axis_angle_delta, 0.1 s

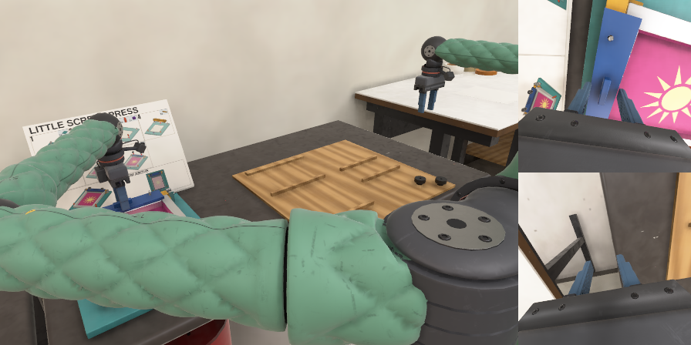R 821 -630 887, 0 0 -100, -7 100 0, 44. L 882 469 812, 0 0 -100, -100 -9 0, 48. Base. Camera -89 522 1322, 80 -40 -45, -46 -88 -5

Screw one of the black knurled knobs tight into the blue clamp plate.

right position: 0.0 0.0 0.0
left position: -0.2 -0.8 2.2; rotation: 0.03 0.05 -1.00 1.0
base: 0.0 0.0 0.0
